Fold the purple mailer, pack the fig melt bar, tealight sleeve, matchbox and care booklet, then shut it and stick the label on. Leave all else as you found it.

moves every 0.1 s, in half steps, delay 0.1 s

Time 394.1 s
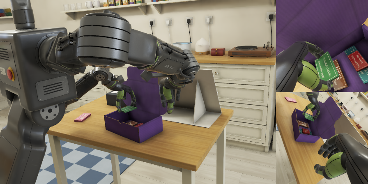C517 R518580458497598520483479596026t515526624i521567626m503567625r488568621l472570610e483512371 L478608543501600501429502429072t514495624i523405627m506410626r490458556l478458551e397594554

L490548497
L491562498
L494562500
L499554502
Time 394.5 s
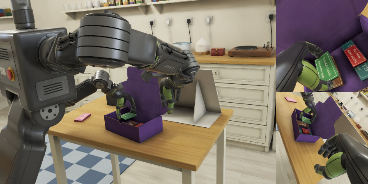C517 R519580458497598520483479596026t515526624i521567626m503567625r488568621l472570610e483512371 L477618542501600501429501429072t514495624i523405627m506410626r490458556l478458551e392596552

L499542502
L499530502e492502501
L497520500t501491500m500508499e495500503
L499510502t500497500m500503500
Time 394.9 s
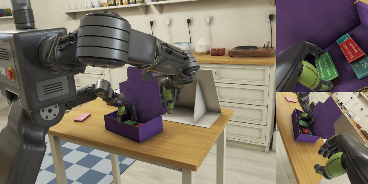C517 R519580458497598520483479596026t515526624i521567626m503567625r488568621l472570610e483512371 L477627543501600501429502429072t514495624i523405627m506410626r490458556l478458551e389598551

L497506500t500501500i500499500m500499500
Lt500503500i500496499m500496500
Lt500504500i500496499m500494500
Lt500511500i500494499m500489501r500500503l500501501
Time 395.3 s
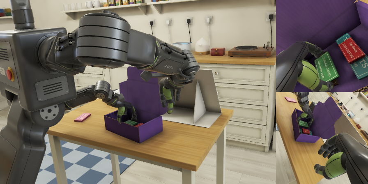C517 R518580458497598521483479596026t515526624i521567626m503567625r488568621l472570610e483512371 L477627543502600502429503429077t514497624i523403627m506408625r490458556l478458551e388598552

Lt500509500i500494499m500489500r500501504l501502505
Lt501505500i500498500m500494500r500502507l500501504
Li500503500m500500499l500501502
L497496500i500503500m500502500r500501505l500500502
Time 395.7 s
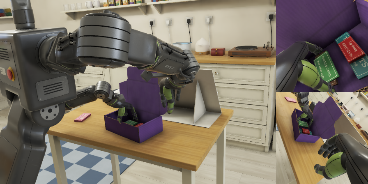C517 R519580458497598520483479596026t515526624i521567626m503567625r488568621l472570610e483512371 L477628543501600501429502429095t515507624i523398626m506397625r490460562l478460555e388598552

L497492500m500502500r500500502
L497478500r500500502
L497460500l500500502
L498442499
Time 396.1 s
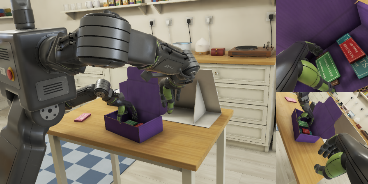C517 R518580458497598520483479596026t515526624i521567626m503567625r488568621l472570610e483512371 L476625543501600501429502429092t515507625i523400625m506399625r490460566l478460557e389597552

L498430499
L497428500l501500501
L497436500500498500500
L497460500
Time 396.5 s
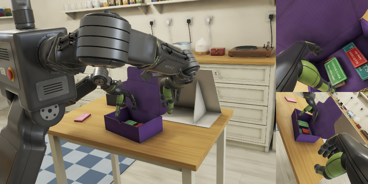C517 R519580458497598520483479596026t515526624i521567626m503567625r488568621l472570610e483512371 L476611543501600501429502429092t515507625i523400625m506399625r490460566l478460559e394596553

Ll500501501
L497498500
hold
B499500500
B491499497
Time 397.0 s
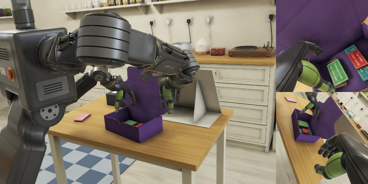C517 R518580458497598520483479596026t515526624i521567626m503567625r488568621l472570610e483512371 L476608542501600501430502429092t515507625i523400625m506399625r490460566l478461560e396595553

B477498492
B463497486
B453497483
B448496481
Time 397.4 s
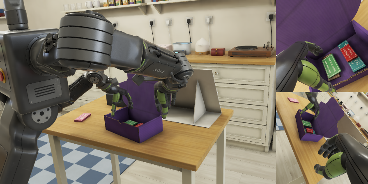C517 R511580447497598520486480597026t515526624i521567626m503567625r488568621l472570610e474512363 L471608532501600501428501431092t515507625i523400625m506399625r490460566l478461560e392595546

B450496482
B458497485
B472498490
B488499496
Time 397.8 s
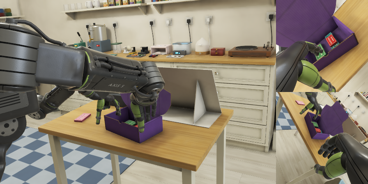C517 R494579425499598521491479597026t515526624i521567626m503567625r488568621l472570610e454512344 L458607512502600502424502434092t515507625i523400625m506399625r490460566l478461560e381595531

hold
hold
hold
hold
